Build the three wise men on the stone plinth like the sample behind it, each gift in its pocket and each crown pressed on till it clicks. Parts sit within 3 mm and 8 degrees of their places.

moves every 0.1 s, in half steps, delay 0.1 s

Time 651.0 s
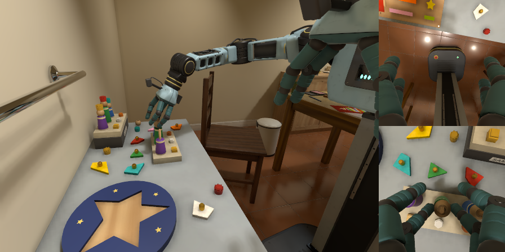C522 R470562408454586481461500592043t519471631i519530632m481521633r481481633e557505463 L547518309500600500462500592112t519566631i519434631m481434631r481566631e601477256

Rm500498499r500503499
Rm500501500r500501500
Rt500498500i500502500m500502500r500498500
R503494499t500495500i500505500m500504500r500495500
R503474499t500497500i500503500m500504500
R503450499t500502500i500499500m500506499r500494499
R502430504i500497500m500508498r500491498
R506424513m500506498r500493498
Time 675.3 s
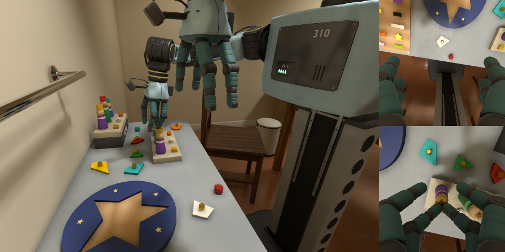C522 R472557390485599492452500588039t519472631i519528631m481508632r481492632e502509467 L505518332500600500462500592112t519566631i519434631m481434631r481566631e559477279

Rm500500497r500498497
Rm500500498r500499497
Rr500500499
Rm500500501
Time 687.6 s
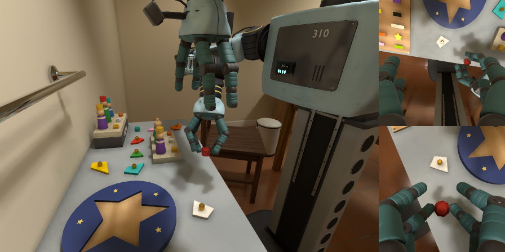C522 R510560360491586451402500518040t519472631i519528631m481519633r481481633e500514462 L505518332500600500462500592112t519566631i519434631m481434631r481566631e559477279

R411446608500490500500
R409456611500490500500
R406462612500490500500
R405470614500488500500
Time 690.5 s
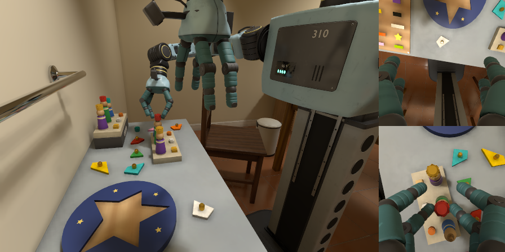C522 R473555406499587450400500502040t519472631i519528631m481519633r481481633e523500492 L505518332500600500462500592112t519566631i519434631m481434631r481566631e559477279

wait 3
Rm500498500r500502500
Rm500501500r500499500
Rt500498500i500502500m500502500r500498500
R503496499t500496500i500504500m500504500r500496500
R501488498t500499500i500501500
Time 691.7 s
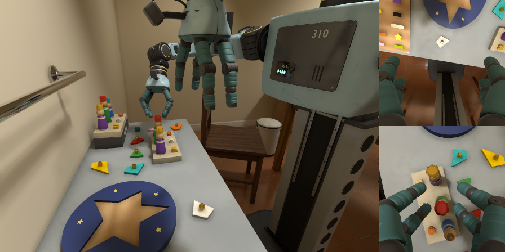C522 R473554406499587450400500502040t519472631i519528631m481526633r481474633e523500492 L505518332500600500462500592112t519566631i519434631m481434631r481566631e559477279

hold
hold
Rr500501500
Rm500499500
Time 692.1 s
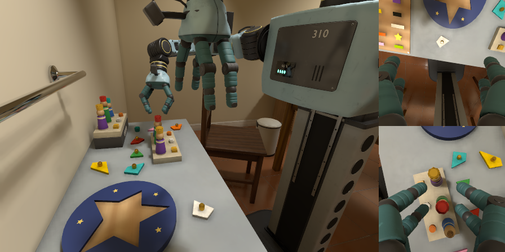C522 R473551406499587450400500502039t519472631i519528631m481528631r481472631e523500492 L505518332500600500462500592112t519566631i519434631m481434631r481566631e559477279

hold
Rm500487500r500513500
Rm500488501r500512501
Rm500488501r500512501
Rm500488499r500512499
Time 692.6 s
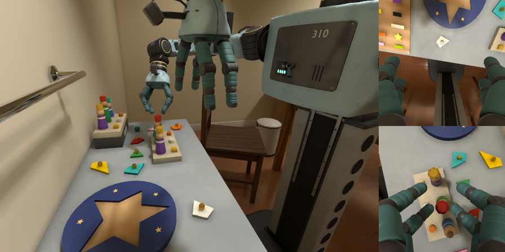C522 R473551406499587450400500502039t519472631i519528631m481519632r481482632e523500492 L505518332500600500462500592112t519566631i519434631m481434631r481566631e559477279

Rr500509499
hold
hold
hold
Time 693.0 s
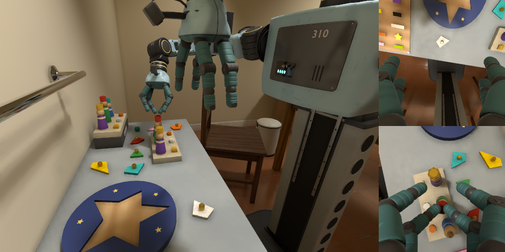C522 R473551406499587450400500502039t519472631i519528631m481509631r481491631e523500492 L505518332500600500462500592112t519566631i519434631m481434631r481566631e559477279

Rm500499500
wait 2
R503504499
R503512499
R503518499
R503520499
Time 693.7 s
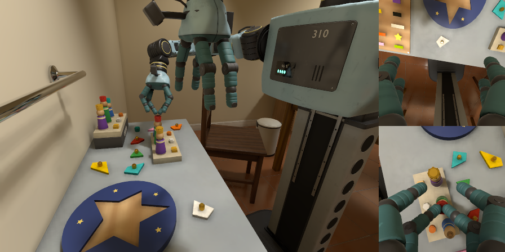C522 R473552406499587450400500502039t519472631i519528631m481508631r481492631e523500492 L505518332500600500462500592112t519566631i519434631m481434631r481566631e559477279

R503520499
R503526499
Rm500499501r500500501
R500524500m500499502r500500502
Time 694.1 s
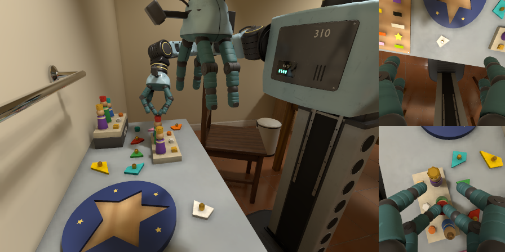C522 R473552406498587450400499502039t519472631i519528631m481509630r481492630e523500492 L506518332500600500462500592112t519566631i519434631m481434631r481566631e559477279

R500514500m500498502r500499503
R502504501m500498502r500499503
R503498499m500498502
R503492499
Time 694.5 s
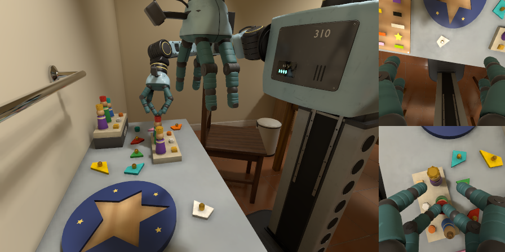C522 R473552406498587450400499502039t519472631i519528631m481508632r481492632e523500491 L505518332500600500462500592112t519566631i519434631m481434631r481566631e559477279

R503492499m500501498r500500498
R504492498m500504498r500499497
Rm500503498r500500497
Rm500500499r500500499
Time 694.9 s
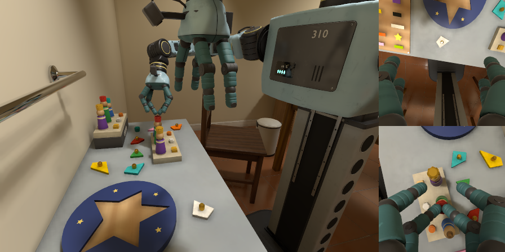C522 R473552406499587450400500502039t519472631i519528631m481508632r481492631e523500492 L505518332500600500462500592112t519566631i519434631m481434631r481566631e559477279

Rr500500501
hold
Rt500503500i500497500m500516500r500483501
hold
Rt500502500
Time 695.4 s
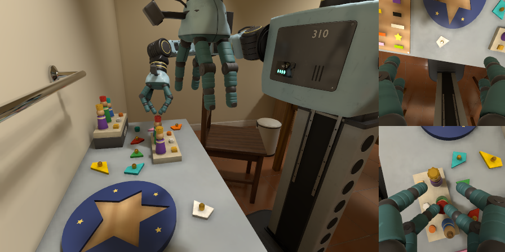C522 R473551406499587450400500502038t519473631i519527631m481510631r481489631e523500492 L505518332500600500462500592112t519566631i519434631m481434631r481566631e559477279

Ri500499500m500507500
hold
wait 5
R503506499
R503520499
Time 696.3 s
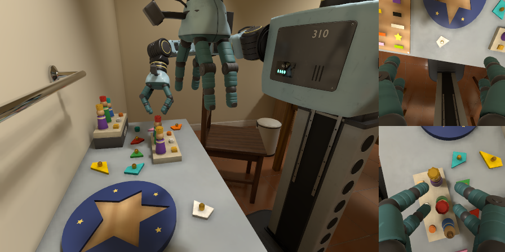C522 R473551406499587450400500502034t519475631i519525631m481525631r481475631e523500492 L505518332500600500462500592112t519566631i519434631m481434631r481566631e559477279

R503532499
R503536499
R503528499
hold
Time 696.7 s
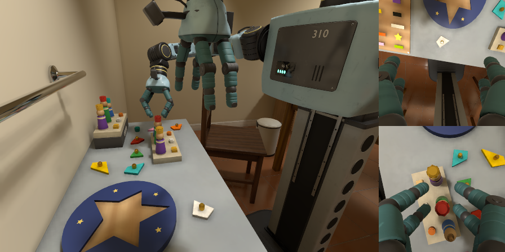C522 R473555406499587450400500502034t519475631i519525631m481525631r481475631e523501491 L505518332500600500462500592112t519566631i519434631m481434631r481566631e559477279

hold
R503502499
hold
hold
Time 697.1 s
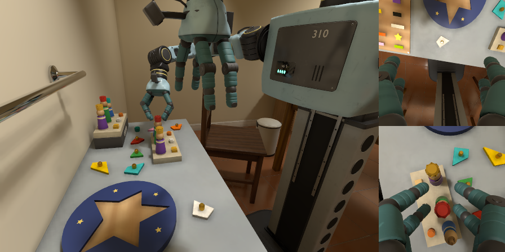C522 R473557406499587450400500502034t519475631i519525631m481525631r481475631e523501491 L505518332500600500462500592112t519566631i519434631m481434631r481566631e559477279

Rm500497501r500504500
Rr500503501
hold
Rm500497501r500503501
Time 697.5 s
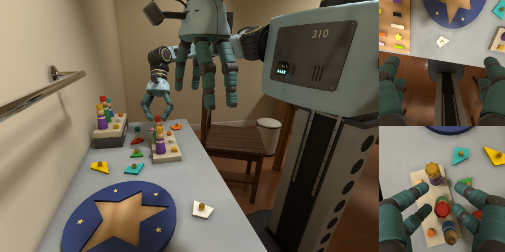C522 R473558406499587450400500502034t519475631i519525631m481522632r481477632e523501491 L505518332500600500462500592112t519566631i519434631m481434631r481566631e559477279

hold
Rm500497501r500503501
Rm500497500r500503500
Rm500496500r500504500
Rm500496500r500505500
R503498499m500496500
Rr500505499
Rr500505499
Rm500496499
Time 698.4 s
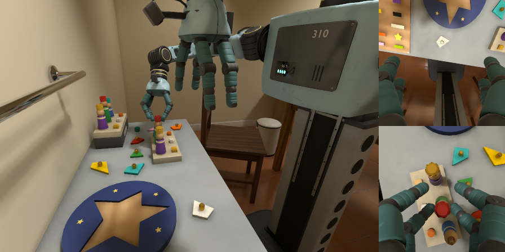C522 R473557406499587450400500502034t519475631i519525631m481519633r481482633e523501491 L505518332500600500462500592112t519566631i519434631m481434631r481566631e559477279

hold
R503496499
R503490499
R503488499
R503488499
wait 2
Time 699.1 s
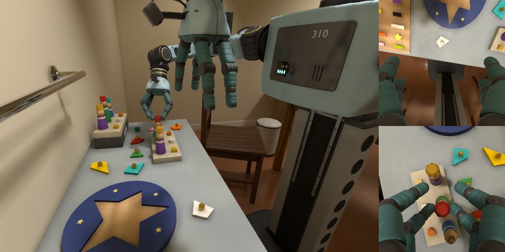C522 R473556406499587450400500502034t519475631i519525631m481519634r481482634e523501492 L505518332500600500462500592112t519566631i519434631m481434631r481566631e559477279

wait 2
Rm500497499r500504499
Rm500499500r500501500
Rt500499500i500501500m500501500r500499500
Rt500496500i500504500m500503500r500497500
Rt500494500i500506500m500505499r500495499
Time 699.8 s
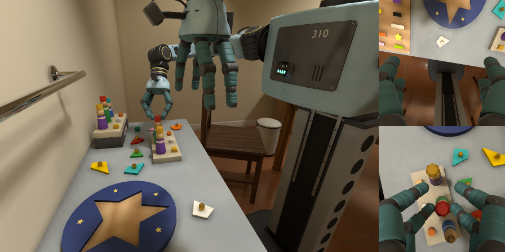C522 R473556406499587450400500502035t519474631i519525631m481520634r481481634e523501492 L505518332500600500462500592112t519566631i519434631m481434631r481566631e559477279

Rt500497500i500503500m500511498r500488498
Rt500501500i500499500m500508498r500491498
Ri500498500m500504498r500494498
Rr500499499
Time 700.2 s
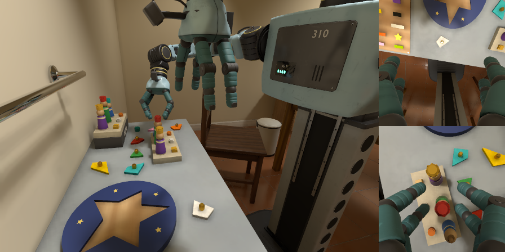C522 R473556406499587450400500502042t519471631i519529631m481528632r481473632e523501492 L505518332500600500462500592112t519566631i519434631m481434631r481566631e559477279

hold
R501496498m500499500r500501500
R501476498
R499458502500502500500
R488448516497516501500
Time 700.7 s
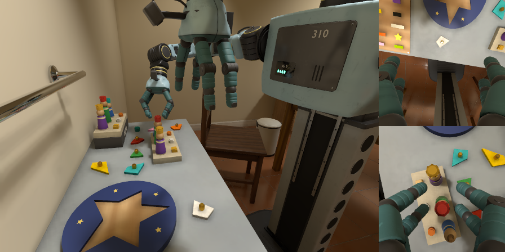C522 R473555406499587450400500502039t519472631i519528631m481528631r481472631e523501492 L505518332500600500462500592112t519566631i519434631m481434631r481566631e559477279

R472454535495534501500
R453470560490556501500
R438486582487576502500
R427504596488588505500
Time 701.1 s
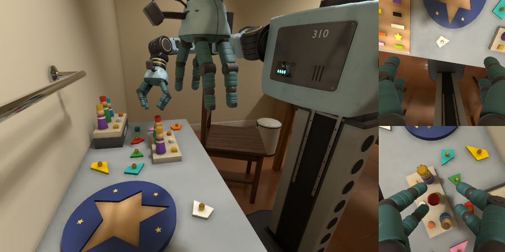C522 R468548412489585448402500521039t519472631i519528631m481528631r481472631e527498494 L505518332500600500462500592112t519566631i519434631m481434631r481566631e559477279

R423516603487594506500
R423530603489594510500
R426540602488594512500e528492512
R428554599492592514500e514502508
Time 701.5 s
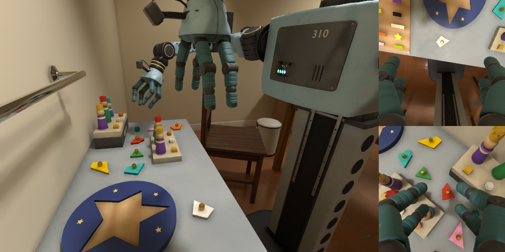C522 R455551428461581456425500566039t519473631i519527631m481528631r481472631e535494498 L505518332500600500462500592112t519566631i519434631m481434631r481566631e559477279

R432566595492588514500
R442578582495578513500
R454586566496564511500
R469582544499544509500
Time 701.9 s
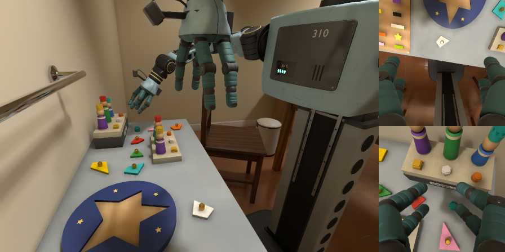C522 R443561443440576475463501593039t519473631i519527631m481528631r481472631e536495498 L505518332500600500462500592112t519566631i519434631m481434631r481566631e559477279

R483572525499526506500
R494548510501514503500
hold
hold
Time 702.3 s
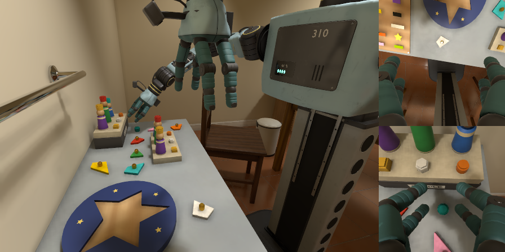C522 R440572448435574485477501597039t519473631i519527631m481528631r481472631e532498497 L505518332500600500462500592112t519566631i519434631m481434631r481566631e559477279

R503502499
hold
hold
R500516500
R499534502
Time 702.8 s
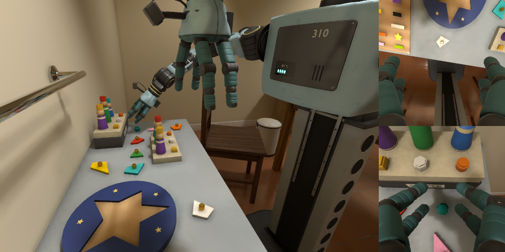C522 R440573448435574485478500598039t519473631i519527631m481528631r481472631e532498496 L505518332500600500462500592112t519566631i519434631m481434631r481566631e559477279

R499550502
R500554500
R501546498
R503536499
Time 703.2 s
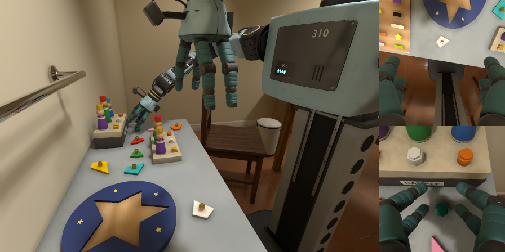C522 R439579448435574485478500598039t519473631i519527631m481528631r481472631e529500495 L505518332500600500462500592112t519566631i519434631m481434631r481566631e559477279

R503520499
hold
R503502499
hold
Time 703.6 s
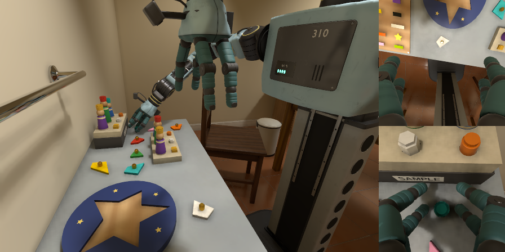C522 R439584448435574485478500598039t519473631i519527631m481528631r481472631e528502494 L505518332500600500462500592112t519566631i519434631m481434631r481566631e559477279

hold
Rm500496500r500505500
Rm500497501r500503501
hold
Rm500497501r500503501
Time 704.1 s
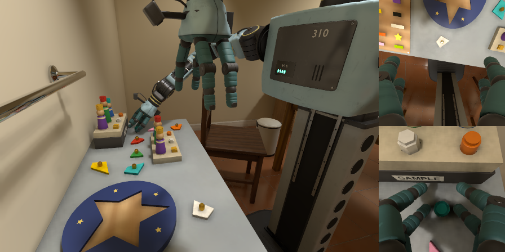C522 R439584448435574485478500598039t519473631i519527631m481525632r481475632e528502494 L505518332500600500462500592112t519566631i519434631m481434631r481566631e559477279

hold
Rm500497501r500503501
Rm500497501r500503501
Rm500497500r500504500
Rm500496500r500505500
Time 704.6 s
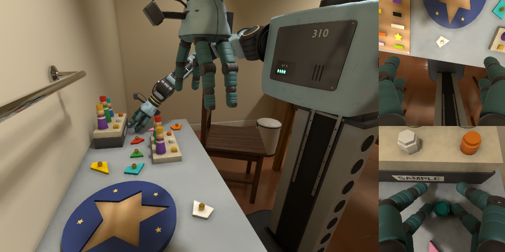C522 R439584448435574485478500598039t519473631i519527631m481522633r481478633e528502494 L505518332500600500462500592112t519566631i519434631m481434631r481566631e559477279

Rm500495499r500505499
Rr500505499
Rm500495499r500506499
hold
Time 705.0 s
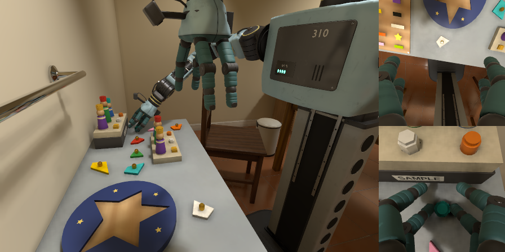C522 R439584448435574485478500598039t519473631i519527631m481519633r481481633e528502494 L505518332500600500462500592112t519566631i519434631m481434631r481566631e559477279

Rr500505499
R503482499
R503456499
R510422492500492500500
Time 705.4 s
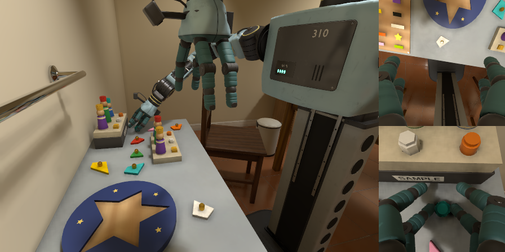C522 R439583448435574485478500598039t519473631i519527631m481519633r481482633e528502494 L505518332500600500462500592112t519566631i519434631m481434631r481566631e559477279

R523396481500480500500
R537388469500466500500
R547398460499456502500
R552416454499450502500
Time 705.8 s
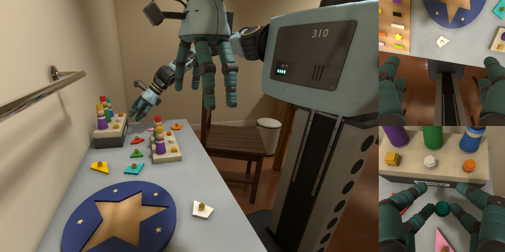C522 R443569445437575479468500595039t519473631i519527631m481519633r481482633e533497497 L505518332500600500462500592112t519566631i519434631m481434631r481566631e559477279

R555436454499448502500
R556450452500446500500
R556458452500446500500e527492509
R557466450500446500500e519496504
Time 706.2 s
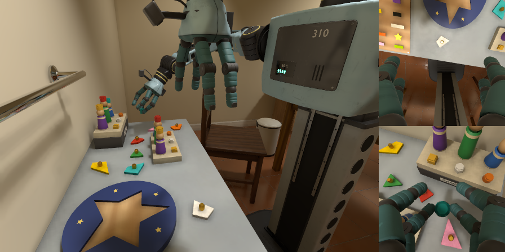C522 R451558438445574462443499582039t519473631i519527631m481519633r481482633e540492500 L505518332500600500462500592112t519566631i519434631m481434631r481566631e559477279

R557472450498446499500e514502504
R559480451498446499500
R559486451498446499500
R554496455497450501500
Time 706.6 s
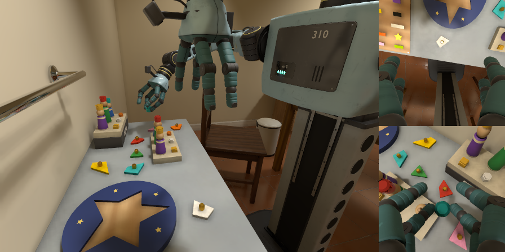C522 R460554430458575448422500563039t519473631i519527631m481519633r481482633e543491501 L505518332500600500462500592112t519566631i519434631m481434631r481566631e559477279

R548506461498456499500
R536514470500468500500
R523518481500480500500
R512518491
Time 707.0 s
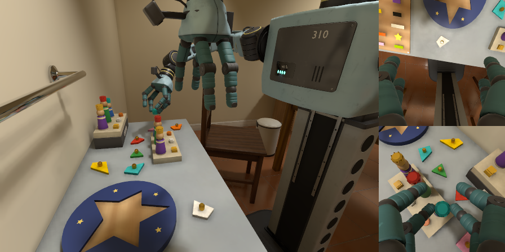C522 R467555425470574440411500545039t519473631i519527631m481519633r481482633e543492500 L505518332500600500462500592112t519566631i519434631m481434631r481566631e559477279

hold
R503506499500498500500
R503500499
hold
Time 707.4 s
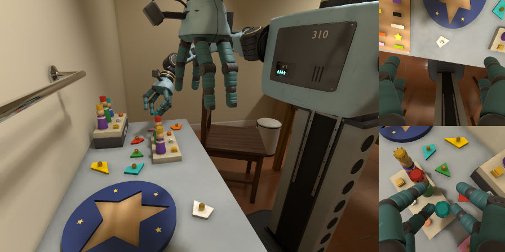C522 R468557424472574439409500541039t519473631i519527631m481519633r481482633e542492500 L505518332500600500462500592112t519566631i519434631m481434631r481566631e559477279

hold
R504506498
R504514498
R504518498
R501518498
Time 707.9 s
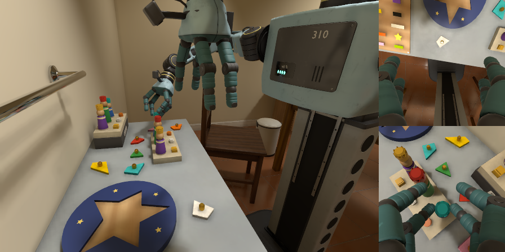C522 R468559423473574439409500541039t519473631i519527631m481519633r481482633e542493500 L505518332500600500462500592112t519566631i519434631m481434631r481566631e559477279

R501518498
R503516499
hold
R503504499
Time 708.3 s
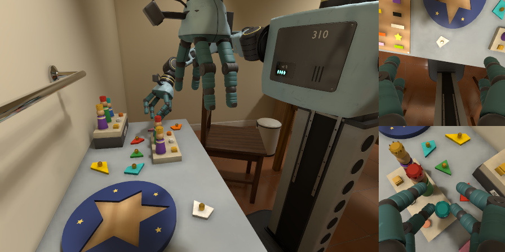C522 R468562423473574439409500541039t519473631i519527631m481519633r481482633e541493500 L505518332500600500462500592112t519566631i519434631m481434631r481566631e559477279

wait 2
Rm500498499r500502499
Rm500501500r500500501
Rt500498500i500502500m500502500r500498500
Rt500495500i500505500m500504500r500496500
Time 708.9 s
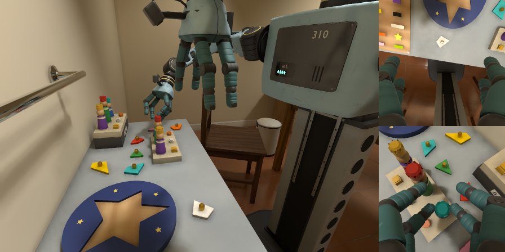C522 R468562423473574439409500541039t519473631i519527631m481520633r481481633e540493500 L505518332500600500462500592112t519566631i519434631m481434631r481566631e559477279

R503490499t500498500i500502500m500504500
R503480499t500501500i500499500m500507499r500493499
R503468499t500503500i500497500m500507499r500491498
R503464499m500504499r500494498
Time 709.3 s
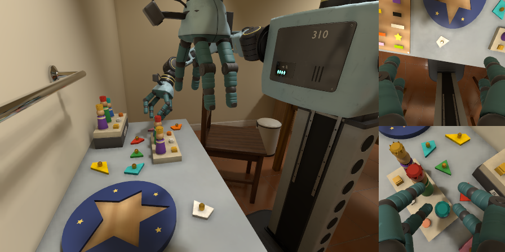C522 R468561423472574439409500541042t519471631i519529631m481525633r481476633e541493500 L505518332500600500462500592112t519566631i519434631m481434631r481566631e559477279

R503472499m500502499
Rm500500499r500500499
hold
hold
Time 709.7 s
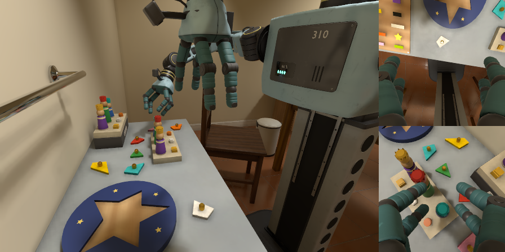C522 R468557423472574439409500541039t519472631i519528631m481528631r481472631e542492500 L505518332500600500462500592112t519566631i519434631m481434631r481566631e559477279

hold
Rm500487501r500513501
Rm500488501r500512501
Rm500487501r500512501
Rm500487499r500512499
hold
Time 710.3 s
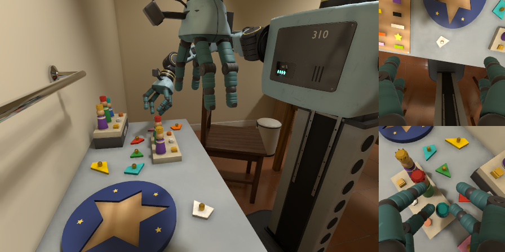C522 R468557423472574439409500541039t519472631i519528631m481518632r481483632e542492500 L505518332500600500462500592112t519566631i519434631m481434631r481566631e559477279

hold
hold
hold
hold
R503504499
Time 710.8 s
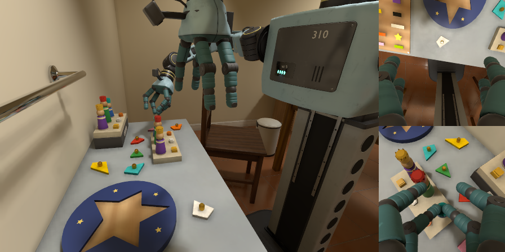C522 R468557423472574439409500541039t519472631i519528631m481508631r481491631e542492500 L505518332500600500462500592112t519566631i519434631m481434631r481566631e559477279

R503510499
R502516501
R502518501
R501518498
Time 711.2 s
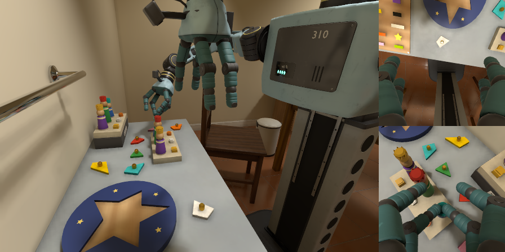C522 R468558423472574439409500541039t519472631i519528631m481507631r481492631e542492500 L505518332500600500462500592112t519566631i519434631m481434631r481566631e559477279

R503522499m500502501
Rr500500501
Rm500504502r500499502
R499512497m500504503r500499503
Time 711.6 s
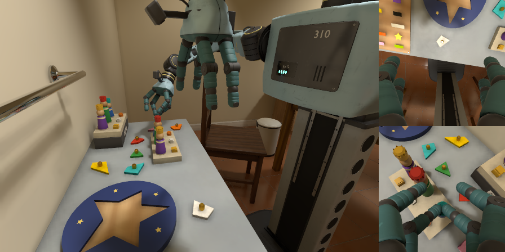C522 R468558424472574439409499541039t519472631i519528631m481507630r481493630e541492500 L506518332500600500462500592112t519566631i519434631m481434631r481566631e559477279

R499504497m500505503r500498503
R498496499m500505504r500497504
R499490497
R499490497m500500499r500498499
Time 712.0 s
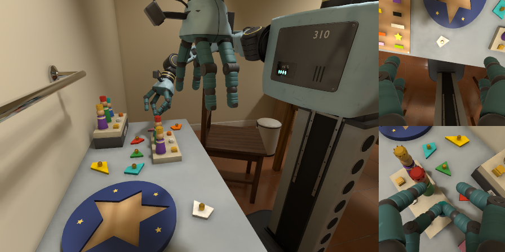C522 R468558424473575439409500541039t519472631i519528631m481509632r481493632e542493500 L505518332500600500462500592112t519566631i519434631m481434631r481566631e559478279

Rm500498497r500497498
Rm500497497
Rm500499499r500500499
R503496499
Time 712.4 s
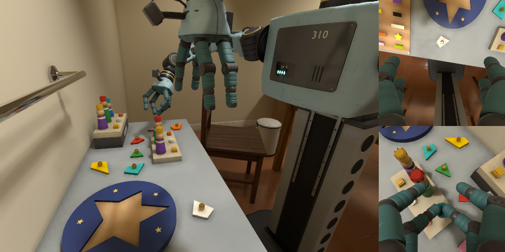C522 R468557423473574439409500541039t519472631i519528631m481508631r481490631e542492500 L505518332500600500462500592112t519566631i519434631m481434631r481566631e559477279

hold
Rt500503500i500497500m500517500r500484500
hold
Ri500498500
Rm500507500
